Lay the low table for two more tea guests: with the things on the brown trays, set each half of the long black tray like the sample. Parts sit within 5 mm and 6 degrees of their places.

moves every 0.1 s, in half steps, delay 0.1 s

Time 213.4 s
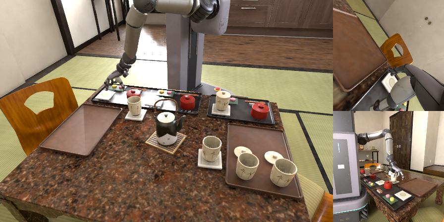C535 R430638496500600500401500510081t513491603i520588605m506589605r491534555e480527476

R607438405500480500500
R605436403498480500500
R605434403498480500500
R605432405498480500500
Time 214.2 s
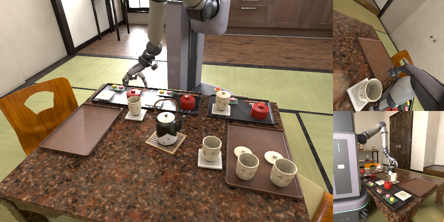C535 R466616465500600500401500489081t513491603i520588605m506589605r491534555e505502469

R607442407500480498500e624450485
R607446407498478500500e587450510
R605454411498478500500e516454546
R602458415500478500500e464464563
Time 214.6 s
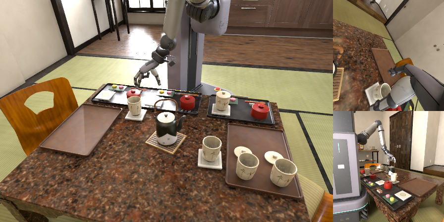C535 R482608450499600499403499477081t513491603i520588605m506589605r491534555e519494470

R602462415500480498500e445480555
R607466411502478498500e439500535
R611474406502478498500e433524512
R611484404502476498500e425550489
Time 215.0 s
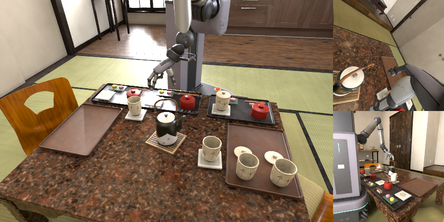C535 R499603436500600500406500466081t513491603i520588605m506589605r491534555e510492476

R611494402500476500500e423576469
R613504402500476500500e442590449
R613514402498476500500e472596431
R611524404498478500500e483612424
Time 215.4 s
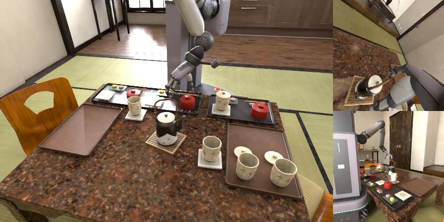C535 R515604422500600501411500455081t513491603i520588605m506589605r491534555e500505470

R607534407498478500500e473646427
R601542411498480498500e462696438
R599548411498482498500e475730449
R601554411498484498500e514738457
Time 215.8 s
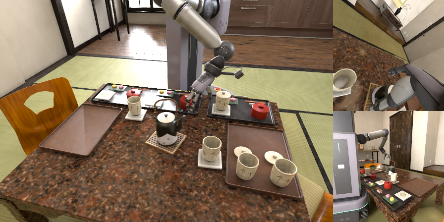C535 R533611405500600501417501444081t513491603i520588605m506589605r491534555e495532459

R604562413500484500500e556708463
R606566413500482500500e590660464
R608568416498482502500e614616464
R608570414498480502500e626578465
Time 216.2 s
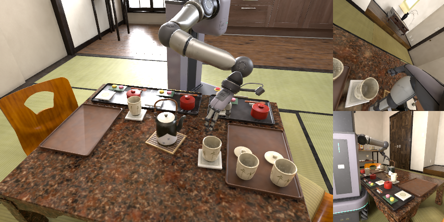C535 R547620393501600502421502438081t513491603i520588605m506589605r491534555e506561453

R604572415496482502500e635558470
R598570417496482502500e640548481
R581562429496486502500
R561552445496488500500
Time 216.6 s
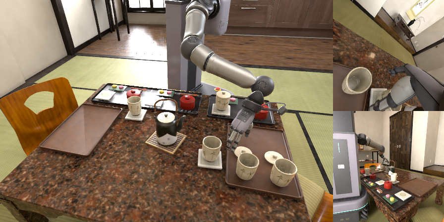C535 R563632381500600502427502432081t513491603i520588605m506589605r491534555e528570449

R537536465
R520522480
R509510491
hold
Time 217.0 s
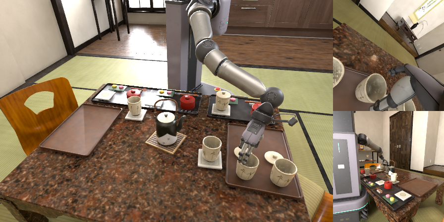C535 R568637376500600501429501429081t513491603i520588605m506589605r491534555e537572450

hold
hold
R500498500
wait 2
R500514502
R500528502
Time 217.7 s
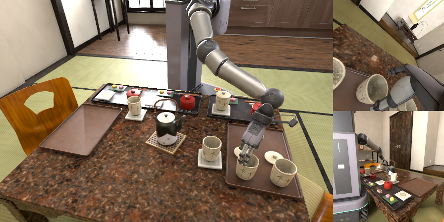C535 R568638376501600501429501429081t513491603i520588605m506589605r491534555e538573450

R500542502
R500544502
R500536500
R500524500
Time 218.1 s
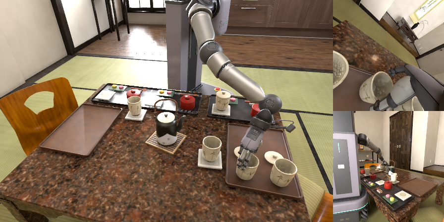C535 R568645376501600501429501429081t513491603i520588605m506589605r491534555e542575451

hold
hold
R500500502
hold
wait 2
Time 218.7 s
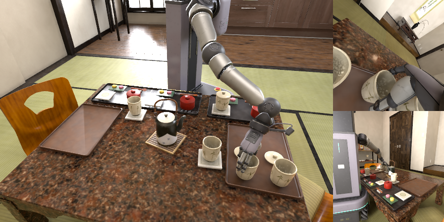C535 R568646376500600501429501429081t513491603i520588605m506589605r491534555e543576452

hold
hold
R498498502
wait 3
Rt500508501i500496500m500495500
Rt500509501i500495500m500494500
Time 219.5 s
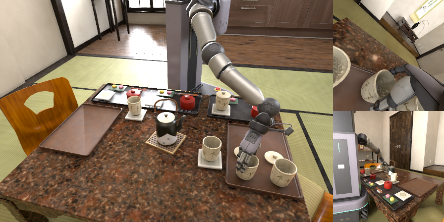C535 R568646376500600501429501429081t513491603i520588605m506589605r491534555e543576452

Rt500508501i500496500m500494500
Rt500506500i500504498m500494500
Rt500501500m500494500
Rm500494500
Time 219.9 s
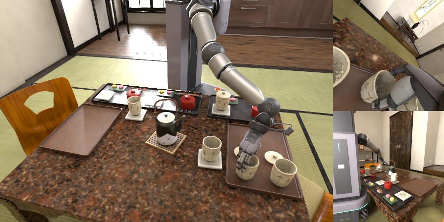C535 R568646376500600501429501429070t513499604i519584606m505580605r491534555e543576452

Rm500494500
Rm500495500
Rt500503500m500500501
Rt500508501i501501500m500499500
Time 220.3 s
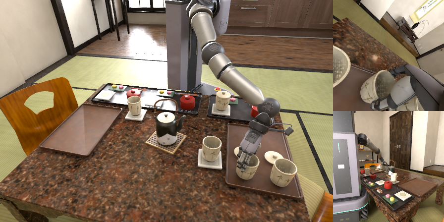C535 R568646376500600501429501429069t513498604i519584606m505576605r491534555e543576452

Rt500512501i500499500m500496500r500500497
Rt500512501i500498500m500494499
R500494502m500493500
R500480502i500498500m500492499r500500498
